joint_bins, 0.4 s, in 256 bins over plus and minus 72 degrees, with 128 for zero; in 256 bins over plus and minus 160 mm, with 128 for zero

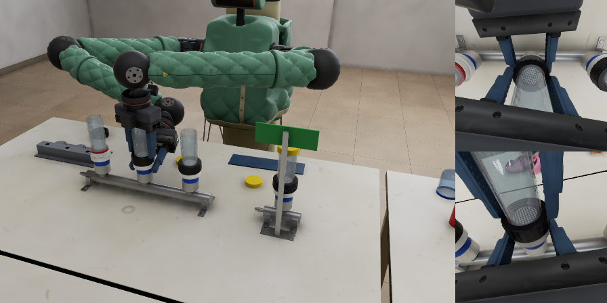R joints 103 30 -105 109 -155 69 -85, 901 2 88, 93 9 -36, 9 -100 0, 51. L joints 106 19 -95 74 104 -94 -137, 902 2 137, 0 0 -100, 21 98 0, 54. Torso joints 417. Base. Camera 1670 494 612, -83 -28 -48, -33 95 1

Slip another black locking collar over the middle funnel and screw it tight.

128 128 128 128 128 128 128 93 127 128 129 128 127 127 107 111 128 128 128 128
